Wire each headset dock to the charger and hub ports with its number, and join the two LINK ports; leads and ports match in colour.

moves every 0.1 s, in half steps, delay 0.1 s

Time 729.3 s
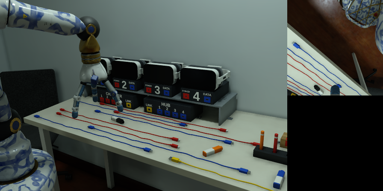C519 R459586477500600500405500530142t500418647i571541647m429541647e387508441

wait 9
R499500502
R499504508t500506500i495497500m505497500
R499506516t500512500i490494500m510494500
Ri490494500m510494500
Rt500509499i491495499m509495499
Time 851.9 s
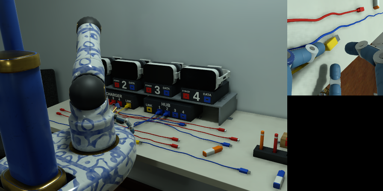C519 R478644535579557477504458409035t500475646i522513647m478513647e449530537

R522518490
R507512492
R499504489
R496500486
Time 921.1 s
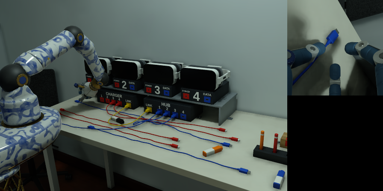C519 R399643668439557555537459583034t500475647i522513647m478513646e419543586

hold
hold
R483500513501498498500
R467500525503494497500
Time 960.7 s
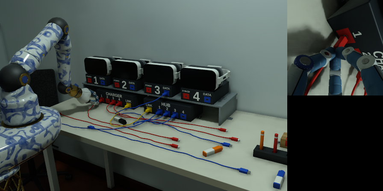C519 R422646656547558566587459473000t500494649i506504648m493504649e402532589

R508496513m512493493
R508494513
R510494514
R511494516
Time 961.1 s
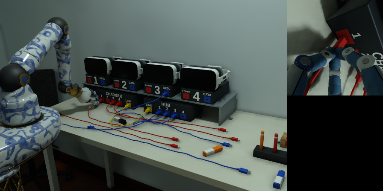C519 R422645656547558566588459474000t500494649i506504648m493503649e402531589

R513494517
R513496517
R515498518
R514500515
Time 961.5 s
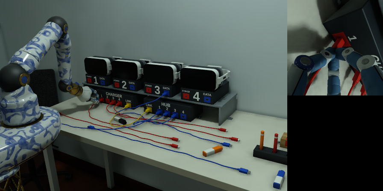C519 R423645658547559566588459474000t500494649i505504648m491501649e402531589

R516498516
R513502513i490492493m514495493
R515500513t500512494i489492493m515494492
Rt500513493i487491492m516493491
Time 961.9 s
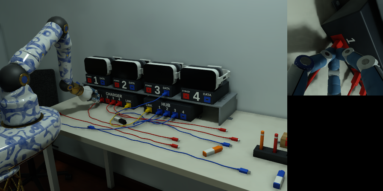C519 R423644659547559566588460474000t500494649i505505648m492502649e402531589

Rt500514493i486490491m517493490
Rt500515492i485490490m518492489
Rt500516491i485489489m519492488
R514500515
R516500516
hold
R513500513
R510500509
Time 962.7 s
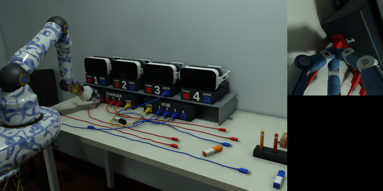C519 R423644659546559566588460474000t500494648i504504648m492502648e402531589

R506500502
R501498496i485489489
R499496491t500510493i490492492m514495491
R497494491t500506496i495495496m508498495
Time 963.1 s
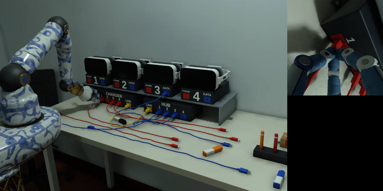C519 R423644658547558567587459474000t500494648i504504648m493502648e402530589

R495490490t500496498i505501499m498503498
R491486489t500499499i501499499m501502499
R480476472t500494499i505501499m497504499
R468468456500498500500t500490500i508504500m493505500
